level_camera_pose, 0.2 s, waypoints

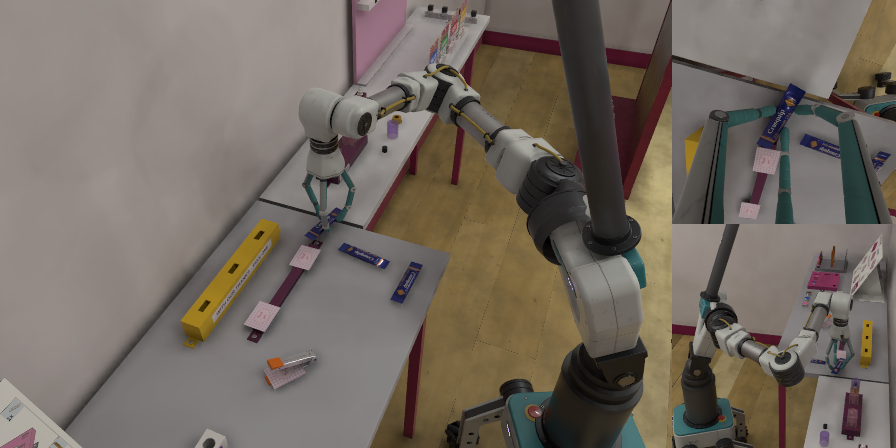R -53 914 1014, 0 100 0, 78 0 -63, 35, tips 0 -21 200, 20 14 201, -22 15 202. Base. Camera 947, -3 68 74, 100 4 0
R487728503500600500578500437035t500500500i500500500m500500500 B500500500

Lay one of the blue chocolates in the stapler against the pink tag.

R482719498500600500576500435020t500507499i498495499m500496500
